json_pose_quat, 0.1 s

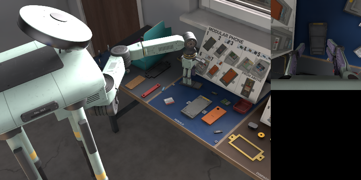R 792 211 45, 0 0 -100, -86 -50 0, 69. Base. Camera -11 -1054 1315, 26 70 -66, 89 -45 -13
{"arm": {"position": [0.792, 0.211, 0.045], "rotation": [0.001, 0.867, -0.498, 0.002], "gripper": 0.069}, "base": [0.000, 0.000, 0.000]}

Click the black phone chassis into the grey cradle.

{"arm": {"position": [0.790, 0.205, 0.030], "rotation": [0.003, 0.867, -0.498, -0.001]}}
